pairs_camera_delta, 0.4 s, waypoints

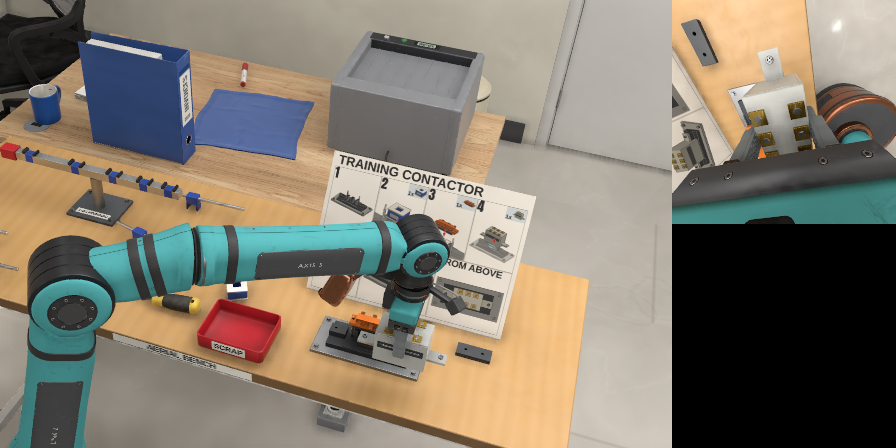R 123 209 1506, -6 77 63, -31 59 -75, 56. Camera 1230, 6 -78 -63

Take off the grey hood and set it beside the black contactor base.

position x=+11 y=+80 z=+26 rotation rx=-0.2 ry=+0.3 rz=-0.3 grip=-10
